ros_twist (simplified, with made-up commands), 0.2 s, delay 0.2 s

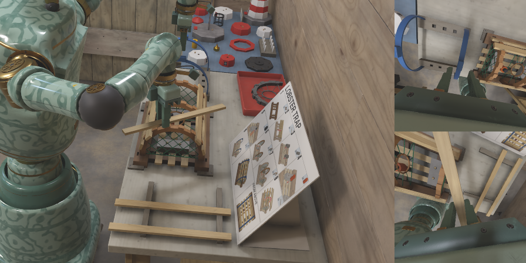R 449 -177 203, 5 -8 -100, 53 -84 9, 21. L 478 271 216, 0 0 -100, 0 -100 0, 36. Base. Camera 506 -1212 956, 3 80 -60, 100 3 9

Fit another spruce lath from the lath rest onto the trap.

right_twist: {linear: {x: -0.015, y: 0.104, z: 0.003}, angular: {x: -0.11, y: -0.09, z: 0.74}}
right_gripper: {position: 0.000}
left_twist: {linear: {x: 0.000, y: 0.000, z: 0.000}, angular: {x: 0.00, y: 0.00, z: 0.00}}
left_gripper: {position: 0.036}
cmd_vel: {linear: {x: 0.000, y: 0.000}, angular: {z: 0.00}}
